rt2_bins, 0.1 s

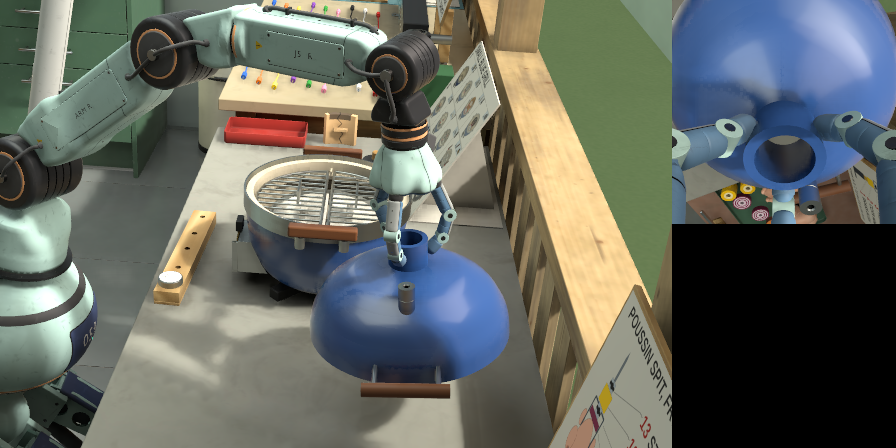R 563 -262 273, 12 -2 -99, 63 -77 9, 45, tips 0 -30 146, 26 16 146, -27 15 146. Base. Camera 487 -1435 901, -2 89 -46, 100 5 6

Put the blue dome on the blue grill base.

0 125 136 142 130 127 118 201 128 128 128 128 128 128 129 128 127 128 128 128
